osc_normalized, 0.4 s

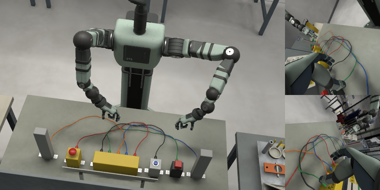R 423 -95 171, 25 0 -97, -3 100 -1, 60, tips 12 3 105, 20 75 105, 5 76 105, -8 34 55. L 420 313 170, 24 6 -97, 0 100 7, 60, tips 12 -3 104, 20 -76 105, 5 -75 105, -8 -34 55. Base. Camera 1415 80 1740, -60 -1 -80, -11 99 7

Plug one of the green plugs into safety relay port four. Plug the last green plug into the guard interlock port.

[-0.009, 0.000, 0.006, 0.000, 0.000, 0.000, -0.49, 0.000, 0.000, 0.000, 0.000, 0.000, 0.000, 0.000, 0.000, 0.000, 0.000, 0.000, 0.000, -0.014, 0.002, 0.005, 0.000, 0.000, 0.000, -0.49, 0.000, 0.000, 0.000, 0.000, 0.000, 0.000, 0.000, 0.000, 0.000, 0.000, 0.000, 0.000, 0.000, 0.000, 0.000]
